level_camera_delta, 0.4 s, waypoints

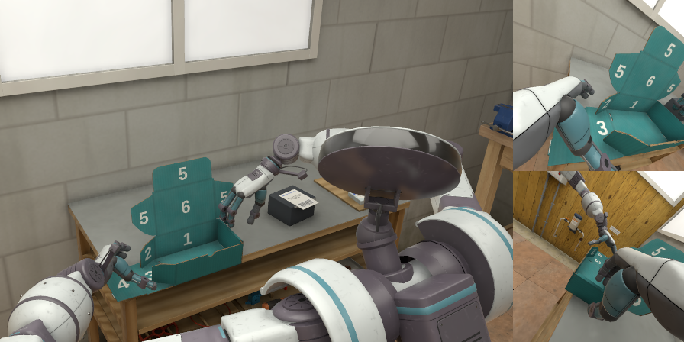R -1 857 1387, -20 98 -8, -80 -21 -56, 55, tips 22 20 153, 30 96 154, 6 96 154. L -271 919 1214, 67 58 46, 56 0 -83, 119, tips 21 32 141, 30 -148 141, 6 -149 142. Base. Camera 1784, 2 45 89, 100 -5 0

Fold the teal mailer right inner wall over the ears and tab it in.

R500536500500502500501t500500500i500501501m500499501 Lt500488507i500513509m500513509 B500500500
